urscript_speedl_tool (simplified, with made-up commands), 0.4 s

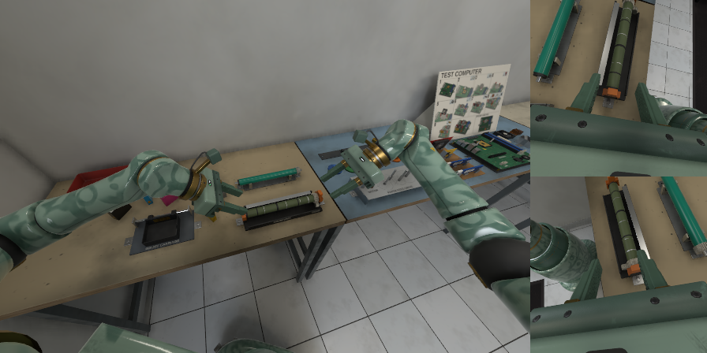R 185 393 341, -73 67 -16, -22 -1 98, 52. L -69 399 291, 68 71 20, 28 -1 -96, 52. Base. Head 12 46. Camera 508, 0 72 69, 100 0 0

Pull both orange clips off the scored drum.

right: speedl(in_tool([-0.003, 0.035, 0.018, 0.09, -0.08, -0.06]), a=5)
right: rq_move(134)
left: speedl(in_tool([0.000, 0.000, 0.000, 0.00, 0.00, 0.00]), a=5)
left: rq_move(134)
set_base([0.000, 0.000, 0.000])
set_head([0.00, 0.00])
